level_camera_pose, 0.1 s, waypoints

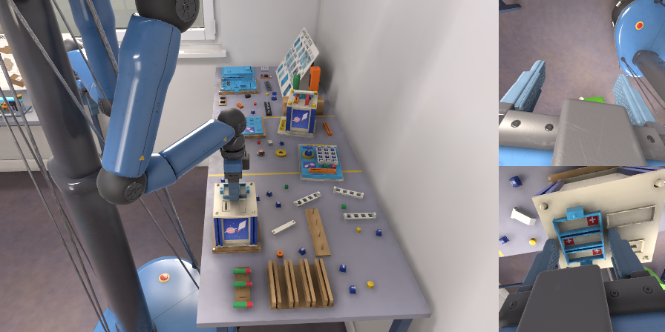R -46 692 811, 0 100 0, 4 0 -100, 68. L -621 653 1252, 0 100 0, 65 0 -76, 94. Base. Camera 846, 0 60 80, 100 0 0
R488673453500600500504500400068 L345663563500600500565500424094 B500500500

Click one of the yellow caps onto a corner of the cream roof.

R489672453500600500504500400068
